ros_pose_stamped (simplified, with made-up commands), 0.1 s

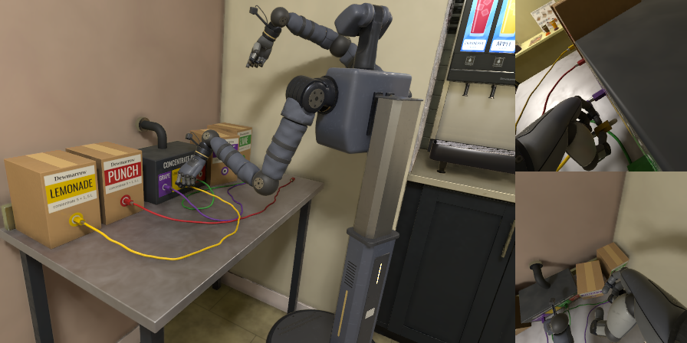R 456 229 543, -8 54 -84, 89 -34 -30, 16, tips 16 25 106, 17 68 108, 6 43 74, -10 40 66, -22 39 60. L 431 497 56, 25 -3 -97, 41 -90 14, 5, tips 18 -33 107, 18 -60 108, 6 -45 63, -10 -43 56, -22 -42 50. Base. Camera -729 903 523, 80 -52 -30, -52 -85 8
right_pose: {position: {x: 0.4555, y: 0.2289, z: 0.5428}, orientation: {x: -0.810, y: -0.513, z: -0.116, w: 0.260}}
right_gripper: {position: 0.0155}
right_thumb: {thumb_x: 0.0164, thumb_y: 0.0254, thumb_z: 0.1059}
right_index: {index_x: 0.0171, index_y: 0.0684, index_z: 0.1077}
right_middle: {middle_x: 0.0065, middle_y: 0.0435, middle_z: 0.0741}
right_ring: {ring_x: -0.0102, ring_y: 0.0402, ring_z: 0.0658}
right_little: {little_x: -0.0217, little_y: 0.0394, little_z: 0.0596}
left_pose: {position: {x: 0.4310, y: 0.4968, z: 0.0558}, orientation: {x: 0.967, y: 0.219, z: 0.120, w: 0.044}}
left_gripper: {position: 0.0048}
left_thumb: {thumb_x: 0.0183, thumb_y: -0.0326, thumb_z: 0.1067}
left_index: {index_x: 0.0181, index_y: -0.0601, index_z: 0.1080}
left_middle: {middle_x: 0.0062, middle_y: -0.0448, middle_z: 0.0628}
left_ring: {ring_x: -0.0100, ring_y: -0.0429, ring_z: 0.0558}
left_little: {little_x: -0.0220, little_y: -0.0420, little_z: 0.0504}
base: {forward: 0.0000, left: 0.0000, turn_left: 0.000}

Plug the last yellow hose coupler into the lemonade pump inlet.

right_pose: {position: {x: 0.4553, y: 0.2283, z: 0.5429}, orientation: {x: -0.810, y: -0.513, z: -0.116, w: 0.260}}
right_gripper: {position: 0.0152}
right_thumb: {thumb_x: 0.0161, thumb_y: 0.0253, thumb_z: 0.1059}
right_index: {index_x: 0.0170, index_y: 0.0688, index_z: 0.1073}
right_middle: {middle_x: 0.0065, middle_y: 0.0435, middle_z: 0.0742}
right_ring: {ring_x: -0.0103, ring_y: 0.0401, ring_z: 0.0657}
right_little: {little_x: -0.0212, little_y: 0.0394, little_z: 0.0594}
left_pose: {position: {x: 0.4387, y: 0.5008, z: 0.0564}, orientation: {x: 0.967, y: 0.221, z: 0.118, w: 0.046}}
left_gripper: {position: 0.0000}
left_thumb: {thumb_x: 0.0208, thumb_y: -0.0536, thumb_z: 0.0934}
left_index: {index_x: 0.0227, index_y: -0.0396, index_z: 0.0937}
left_middle: {middle_x: 0.0063, middle_y: -0.0446, middle_z: 0.0625}
left_ring: {ring_x: -0.0105, ring_y: -0.0427, ring_z: 0.0557}
left_little: {little_x: -0.0214, little_y: -0.0411, little_z: 0.0510}
